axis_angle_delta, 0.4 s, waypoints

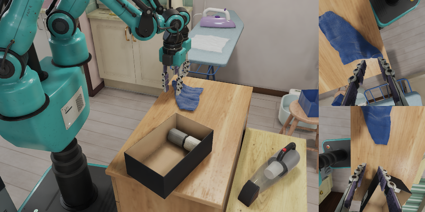R 496 58 151, -2 0 -100, 96 -28 -2, 37. L 483 330 77, -1 0 -100, -95 31 1, 37. Camera 670 -848 715, -20 80 -57, 98 22 -4

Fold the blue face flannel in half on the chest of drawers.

right position: 6.3 6.3 -8.0; rotation: 0.10 0.23 0.97 8.5
left position: 9.6 -3.0 -1.0; rotation: 0.08 0.22 0.97 10.8; gripper: 3.7
